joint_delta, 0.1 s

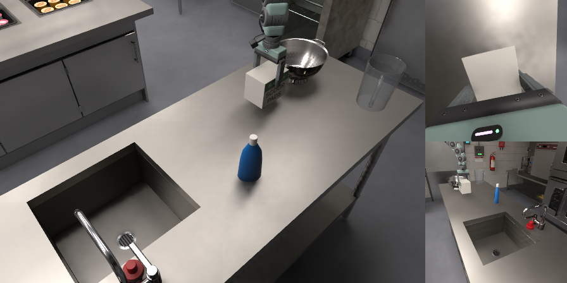R joints 0 34 -33 -11 15 -18 53, 519 393 1045, 0 0 -100, 6 -100 0, 99. Torso joints 525. Base. Camera 1374 1124 1822, -44 -55 -72, -78 63 0

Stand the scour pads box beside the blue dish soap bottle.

R499500501501499499500496 B503506500
